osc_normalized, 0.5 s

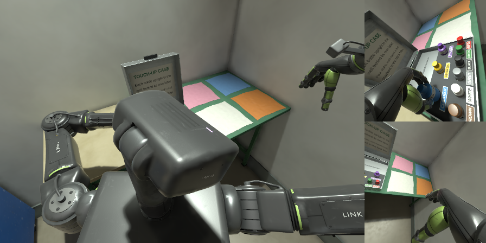R 315 -451 1197, 0 0 -100, 100 0 0, 96, tips 15 -12 123, 21 106 124, 4 106 125, -13 107 122, -28 104 102. L 435 45 887, 3 0 -100, -96 29 -3, 32, tips 15 -21 124, 23 -70 125, 6 -68 125, -10 -43 56, -22 -42 51. Base. Camera -129 -58 1497, 73 1 -68, 1 -100 -1

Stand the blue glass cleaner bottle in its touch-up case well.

[0.000, 0.000, 0.000, 0.000, 0.000, 0.000, -1.00, 0.000, 0.000, 0.000, 0.000, 0.000, 0.000, 0.000, 0.000, 0.000, 0.000, 0.000, 0.000, 0.000, 0.000, 0.000, 0.001, 0.001, -0.053, 0.000, 0.000, 0.000, 0.63, 0.000, 0.000, 0.000, 0.000, 0.000, 0.000, 0.000, 0.000, 0.000, 0.000, 0.000, 0.000, 0.000, 0.000, 0.000, 0.000, 0.000, 0.000]
